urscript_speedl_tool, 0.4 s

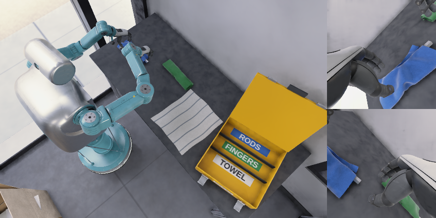R -172 1224 877, 0 100 0, 72 0 70, 48, tips 15 15 124, 21 80 125, 5 77 125. L -315 1224 1012, 0 100 0, -79 0 -61, 47, tips 15 -16 124, 21 -79 125, 4 -77 125. Base. Camera 1339, -4 92 39, 100 4 0

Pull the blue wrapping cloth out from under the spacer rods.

speedl(in_tool([0.111, 0.050, 0.037, 0.00, 0.01, -0.15]), a=5) # right
rq_move(136) # right
set_thumb([0.000, 0.007, 0.000]) # right
set_index([0.000, -0.006, 0.001]) # right
set_middle([-0.001, -0.001, 0.000]) # right
speedl(in_tool([-0.123, -0.044, 0.038, 0.00, 0.00, 0.00]), a=5) # left
rq_move(150) # left
set_thumb([0.000, -0.006, -0.001]) # left
set_index([0.000, 0.010, 0.000]) # left
set_middle([0.000, 0.003, 0.000]) # left
set_base([0.000, 0.000, 0.000])
